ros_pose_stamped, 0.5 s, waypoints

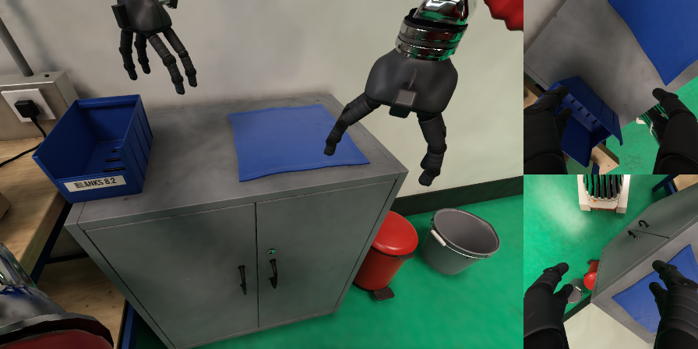R 473 62 1061, 5 3 -100, -8 100 3, 121, tips 18 -68 147, 18 68 147, -18 68 147, -18 -68 147. L 453 508 1095, 6 1 -100, 4 -100 -1, 120, tips 18 68 147, 18 -68 147, -18 -68 147, -18 68 147. Camera 120 45 1290, 63 40 -66, 54 -84 0
right_pose: {position: {x: 0.4726, y: 0.0620, z: 1.0608}, orientation: {x: -0.042, y: 0.999, z: 0.015, w: 0.024}}
right_gripper: {position: 0.1207}
right_thumb: {thumb_x: 0.0184, thumb_y: -0.0684, thumb_z: 0.1469}
right_index: {index_x: 0.0184, index_y: 0.0683, index_z: 0.1470}
right_middle: {middle_x: -0.0184, middle_y: 0.0683, middle_z: 0.1470}
right_ring: {ring_x: -0.0184, ring_y: -0.0683, ring_z: 0.1470}
left_pose: {position: {x: 0.4525, y: 0.5080, z: 1.0954}, orientation: {x: -0.999, y: -0.020, z: -0.031, w: 0.007}}
left_gripper: {position: 0.1199}
left_thumb: {thumb_x: 0.0184, thumb_y: 0.0680, thumb_z: 0.1468}
left_index: {index_x: 0.0184, index_y: -0.0679, index_z: 0.1469}
left_middle: {middle_x: -0.0184, middle_y: -0.0679, middle_z: 0.1469}
left_ring: {ring_x: -0.0184, ring_y: 0.0679, ring_z: 0.1469}

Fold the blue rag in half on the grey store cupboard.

right_pose: {position: {x: 0.4810, y: 0.1560, z: 1.0451}, orientation: {x: -0.182, y: 0.976, z: 0.062, w: 0.106}}
right_gripper: {position: 0.0877}
right_thumb: {thumb_x: 0.0184, thumb_y: -0.0540, thumb_z: 0.1470}
right_index: {index_x: 0.0184, index_y: 0.0476, index_z: 0.1470}
right_middle: {middle_x: -0.0184, middle_y: 0.0476, middle_z: 0.1470}
right_ring: {ring_x: -0.0184, ring_y: -0.0476, ring_z: 0.1470}
left_pose: {position: {x: 0.5404, y: 0.5000, z: 1.0750}, orientation: {x: -0.986, y: -0.087, z: -0.139, w: 0.037}}
left_gripper: {position: 0.0875}
left_thumb: {thumb_x: 0.0184, thumb_y: 0.0537, thumb_z: 0.1469}
left_index: {index_x: 0.0184, index_y: -0.0476, index_z: 0.1469}
left_middle: {middle_x: -0.0184, middle_y: -0.0476, middle_z: 0.1469}
left_ring: {ring_x: -0.0184, ring_y: 0.0476, ring_z: 0.1469}
